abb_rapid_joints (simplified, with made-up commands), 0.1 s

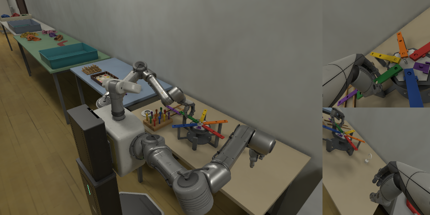R joints 83 130 -75 122 120 -56 -10, 416 -555 217, 1 0 -100, 94 34 1, 28, tips 15 29 134, 26 73 135, 7 73 135, -11 43 71. L joints 101 45 -90 127 61 -80 108, 581 0 118, 1 -1 -100, -100 2 -1, 17, tips 16 -34 134, 25 -67 135, 7 -67 135, -12 -47 60. Torso joints 562. Base. Camera -362 -841 952, 54 66 -52, 77 -64 -1
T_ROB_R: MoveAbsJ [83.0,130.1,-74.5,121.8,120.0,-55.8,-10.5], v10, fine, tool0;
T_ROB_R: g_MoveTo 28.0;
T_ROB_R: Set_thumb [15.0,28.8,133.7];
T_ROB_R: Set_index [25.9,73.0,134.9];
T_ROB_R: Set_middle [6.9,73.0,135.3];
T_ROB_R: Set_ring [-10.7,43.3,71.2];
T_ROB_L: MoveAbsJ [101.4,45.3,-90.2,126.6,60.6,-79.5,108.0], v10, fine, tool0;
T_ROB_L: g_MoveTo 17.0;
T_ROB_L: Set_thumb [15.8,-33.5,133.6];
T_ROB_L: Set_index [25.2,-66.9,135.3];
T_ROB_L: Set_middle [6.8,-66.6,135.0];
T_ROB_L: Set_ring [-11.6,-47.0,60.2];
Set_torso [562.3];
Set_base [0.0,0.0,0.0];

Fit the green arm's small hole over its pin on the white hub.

T_ROB_R: g_MoveTo 28.2;
T_ROB_R: Set_thumb [15.2,28.6,133.8];
T_ROB_R: Set_ring [-10.7,43.2,71.3];
T_ROB_L: MoveAbsJ [101.2,45.3,-90.3,126.4,60.3,-79.4,107.9], v20, fine, tool0;
T_ROB_L: g_MoveTo 2.2;
T_ROB_L: Set_thumb [14.8,-50.9,128.6];
T_ROB_L: Set_index [24.0,-58.5,132.6];
T_ROB_L: Set_middle [6.6,-58.2,132.0];
T_ROB_L: Set_ring [-11.1,-46.5,60.1];
